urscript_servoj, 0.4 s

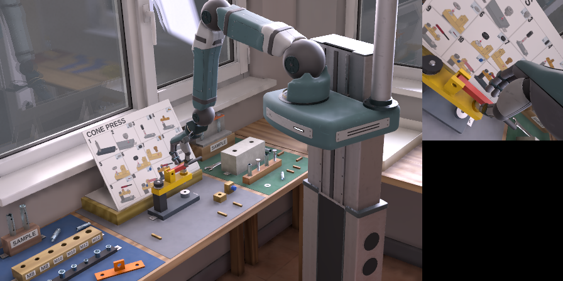R joints 75 69 103 -30 -4, 212 -511 160, -3 -3 -100, 31 -95 2, 25, tips 15 27 124, 24 66 125, 6 67 125. Torso joints 882. Base. Camera 1033 1265 1070, -43 -81 -39, -87 49 -5
servoj([1.3056, 1.1963, 1.8045, -0.5232, -0.0664])
rq_move(190)
set_thumb([0.015, 0.027, 0.124])
set_index([0.024, 0.066, 0.125])
set_middle([0.006, 0.067, 0.125])
set_torso([0.882])
set_base([0.000, 0.000, 0.0000])

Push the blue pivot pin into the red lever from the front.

servoj([1.3065, 1.1483, 1.8403, -0.5104, -0.0671])
set_base([0.000, 0.000, 0.0001])
